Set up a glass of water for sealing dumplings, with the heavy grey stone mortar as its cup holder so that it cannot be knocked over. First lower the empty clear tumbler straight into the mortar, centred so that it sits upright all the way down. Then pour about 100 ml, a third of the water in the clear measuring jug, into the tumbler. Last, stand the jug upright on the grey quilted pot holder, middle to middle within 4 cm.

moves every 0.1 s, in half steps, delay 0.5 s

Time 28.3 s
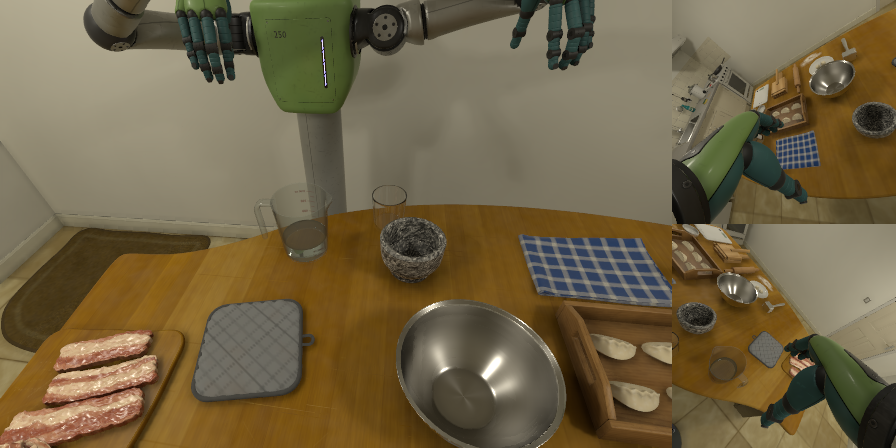C542 R453544405500600500520500402096t515488623i521606624m504606625r487607622l472604602e377538457 L580548405500600500482500598096t515512623i521394624m504394625r487393622l472396602e614541494

hold
Rt500499499i500502499
Rt500492497i500509496m500505498r500503499
Rt499485492i500515491m500514492r500509495l499505497
Rt501480487i500522485m500516489r500515490l499511492
Rt501484488m500515488r500517488l498517485
Rt500491492i500510491r500511491
Rm500508494r500508494
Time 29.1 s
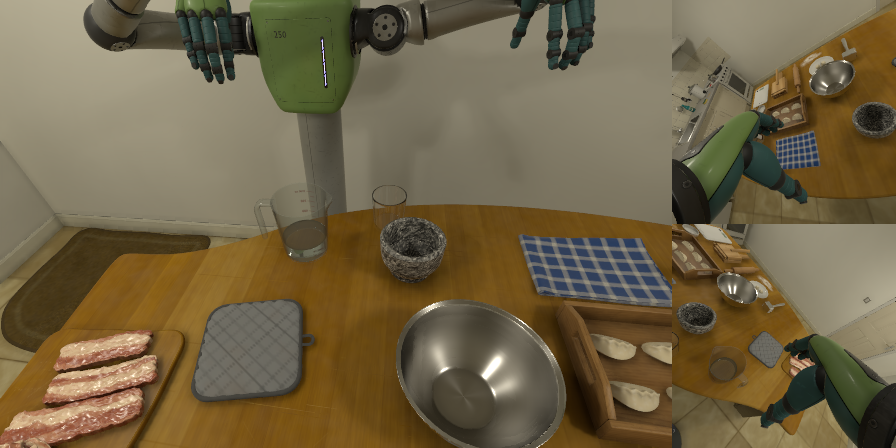C542 R453544405500600500520500402096t515488623i521606624m504606625r487607622l472604602e377538457 L580548405500600500482500598096t515512623i521394624m504394625r487393622l472396602e614541494

Rt499498497i500502498r500506495l500504495
Rt500499498i500501499l499504495
